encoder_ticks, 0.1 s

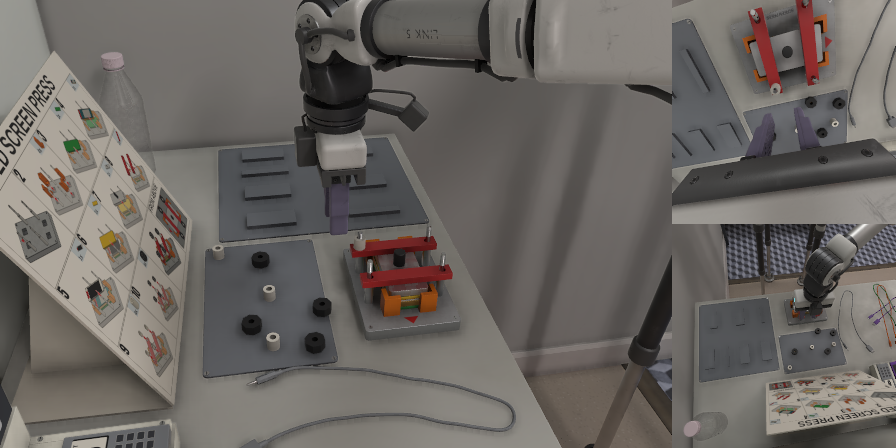R joints -69 99 100 114 85 77 121, 678 98 858, 0 0 -100, -25 97 0, 29. Torso joints 625. Base. Camera 619 706 1268, 8 -82 -57, -100 -10 0
1268,3179,3186,3348,3020,2926,3426,29,625,0,0,2048

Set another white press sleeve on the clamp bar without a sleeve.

1313,3157,3201,3239,3021,2927,3490,29,625,0,0,2048
